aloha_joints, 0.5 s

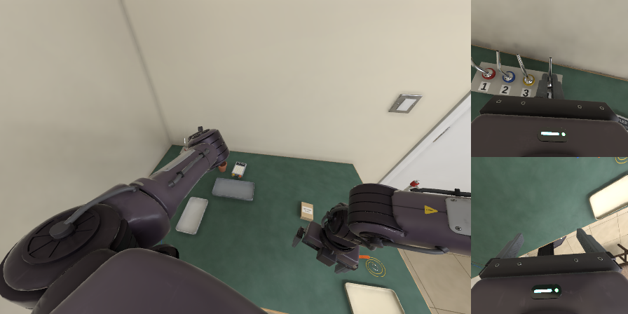R joints 123 18 -129 123 -51 13 -172, 368 -73 190, 0 0 -100, 0 -100 0, 110. L joints 80 9 124 51 19 -15 58, 662 610 86, 61 39 -69, 54 -84 0, 7. Torso joints 795. Base. Head 33 43. Camera 126 47 711, 61 40 -68, 55 -84 0
[1.400, 0.153, 2.167, 0.893, 0.333, -0.257, 1.008, 0.07, 2.146, 0.321, -2.247, 2.145, -0.897, 0.220, -3.001, 1.00, 0.795, 0.000, 0.000, 0.000, 0.578, 0.750]

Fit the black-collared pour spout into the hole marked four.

[1.383, 0.161, 2.174, 0.872, 0.320, -0.252, 1.014, 0.26, 2.146, 0.320, -2.247, 2.143, -0.897, 0.222, -3.001, 1.00, 0.795, 0.000, 0.000, 0.000, 0.579, 0.753]
